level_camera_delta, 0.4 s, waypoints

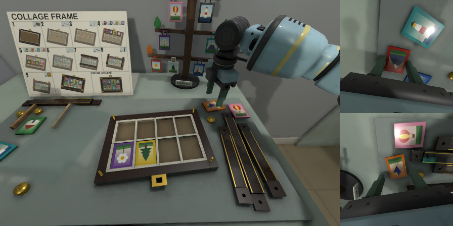R 164 311 404, 0 100 0, 26 0 -97, 66. L -531 343 119, 1 100 0, 100 -1 -1, 54. Base. Camera 371, 0 70 71, 100 0 0

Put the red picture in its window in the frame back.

L516447502500500500496 B500500500
